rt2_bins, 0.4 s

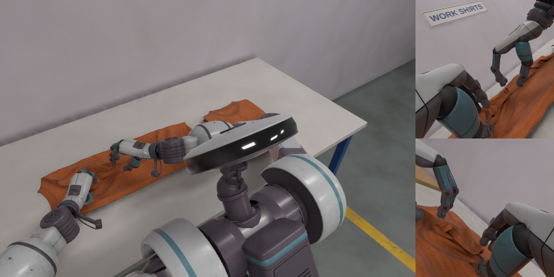R 702 82 864, 43 28 -86, 72 47 52, 29, tips 21 33 153, 30 83 155, 6 83 154. L 650 222 863, 52 -34 -78, -65 43 -62, 26, tips 21 -35 153, 30 -81 155, 6 -81 154. Base. Camera -195 379 1792, 59 -47 -66, -59 -80 4

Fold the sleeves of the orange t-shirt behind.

0 127 116 140 117 138 139 192 128 128 128 128 128 128 128 128 128 124 130 137 141 143 121 185 128 129 128 128 126 128 128 126 128 128 128 128
